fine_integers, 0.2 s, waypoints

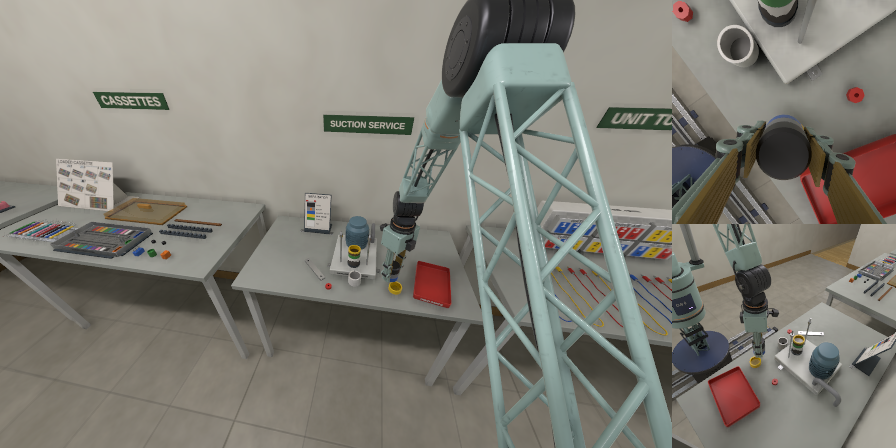R 756 96 110, -1 1 -100, 75 -67 -1, 55. Camera 67 224 834, 80 13 -58, 16 -99 0
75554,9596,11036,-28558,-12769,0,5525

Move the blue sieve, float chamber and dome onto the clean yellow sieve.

75432,7245,8536,-28686,-12805,34,4573
